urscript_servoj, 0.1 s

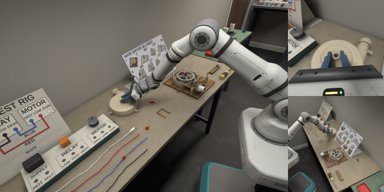R joints 10 53 92 131 29 30, 816 -55 69, 81 23 -54, 27 -96 0, 27. Torso joints 554. Base. Camera 395 580 701, 31 -70 -64, -94 -33 -8
servoj([0.1823, 0.9295, 1.6118, 2.2877, 0.5134, 0.5259])
rq_move(192)
set_torso([0.554])
set_base([0.000, 0.000, 0.0000])

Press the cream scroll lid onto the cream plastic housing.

servoj([0.1947, 0.8491, 1.6393, 2.2003, 0.5092, 0.5762])
rq_move(255)
set_base([0.000, 0.000, -0.0001])
